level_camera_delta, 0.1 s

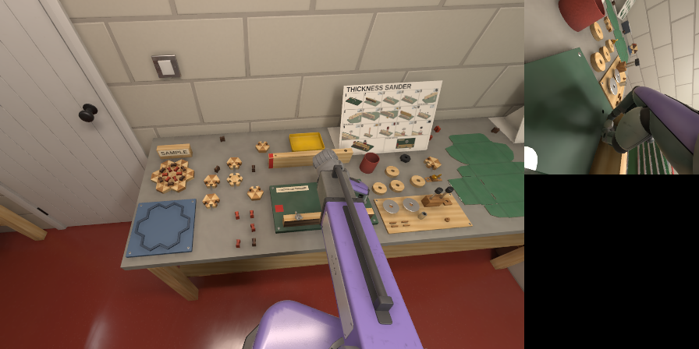R 345 782 449, 13 87 -48, 99 -9 9, 0, tips 15 33 122, 16 65 123, 7 32 74, -8 28 67, -17 31 58. Base. Camera 829, 0 80 60, 100 0 0

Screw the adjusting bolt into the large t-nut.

R503500501490499552505t500495500i500505500m500500501r500500501l500500500 B500500500
